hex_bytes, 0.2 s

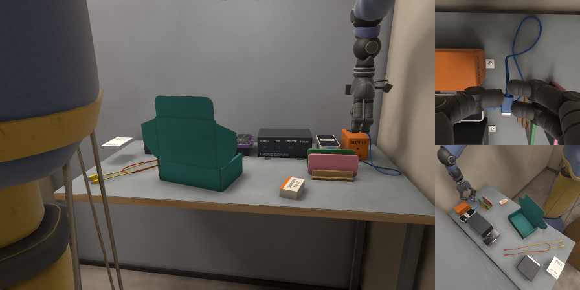R 453 276 932, -1 100 -1, -25 -1 -97, 5, tips 0 -16 158, 15 8 160, -15 16 160. Base. Camera 400, -1 31 95, 100 5 0

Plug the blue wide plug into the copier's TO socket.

5BE7AA8037F880A939FFF800800800800800800800800800800800800
